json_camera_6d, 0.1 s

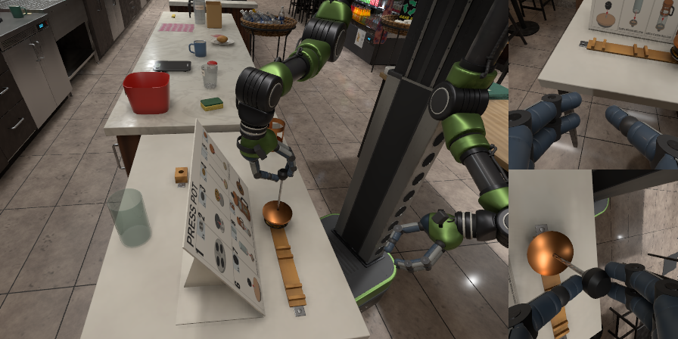R 68 10 721, 52 60 60, 83 -51 -21, 20, tips 0 -17 144, 12 20 147, -12 20 146. L 332 200 665, -82 55 16, -26 -61 75, 24, tips 0 21 146, 12 -20 147, -12 -20 146. Base. Camera 642, 5 -78 -62
{"right": {"position": [0.068, 0.010, 0.721], "rotation": [-0.178, -0.616, 0.768, 0.835, -0.508, -0.214], "gripper": 0.020, "thumb": [0.000, -0.017, 0.144], "index": [0.012, 0.020, 0.147], "middle": [-0.012, 0.020, 0.146]}, "left": {"position": [0.332, 0.200, 0.665], "rotation": [-0.510, -0.577, -0.638, -0.257, -0.606, 0.753], "gripper": 0.024, "thumb": [0.000, 0.021, 0.146], "index": [0.012, -0.020, 0.147], "middle": [-0.012, -0.020, 0.146]}, "base": [0.000, 0.000, 0.000]}

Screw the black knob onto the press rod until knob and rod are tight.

{"right": {"position": [0.068, 0.011, 0.726], "rotation": [0.434, -0.540, 0.721, 0.766, -0.200, -0.611], "gripper": 0.006, "thumb": [0.000, -0.005, 0.140], "index": [0.012, 0.007, 0.142], "middle": [-0.012, 0.008, 0.143]}, "left": {"position": [0.332, 0.200, 0.665], "rotation": [-0.509, -0.578, -0.638, -0.257, -0.605, 0.754], "gripper": 0.024, "thumb": [0.000, 0.021, 0.146], "index": [0.012, -0.020, 0.147], "middle": [-0.012, -0.020, 0.146]}, "base": [0.000, 0.000, 0.000]}
